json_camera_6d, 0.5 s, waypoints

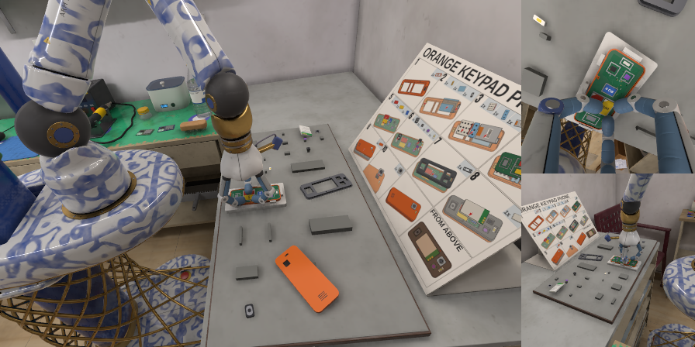R -26 59 608, 12 77 63, 4 63 -77, 18, tips 0 -17 132, 15 9 132, -15 9 132. Base. Camera 453, -12 -77 -63
{"arm": {"position": [-0.026, 0.059, 0.608], "rotation": [0.992, -0.117, -0.048, 0.038, 0.633, -0.773], "gripper": 0.018, "thumb": [0.000, -0.017, 0.132], "index": [0.015, 0.009, 0.132], "middle": [-0.015, 0.009, 0.132]}, "base": [0.000, 0.000, 0.000]}

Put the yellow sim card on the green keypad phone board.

{"arm": {"position": [-0.027, 0.058, 0.606], "rotation": [0.992, -0.117, -0.048, 0.038, 0.633, -0.773], "gripper": 0.022, "thumb": [0.000, -0.019, 0.131], "index": [0.016, 0.010, 0.132], "middle": [-0.016, 0.010, 0.132]}, "base": [0.000, 0.000, 0.000]}
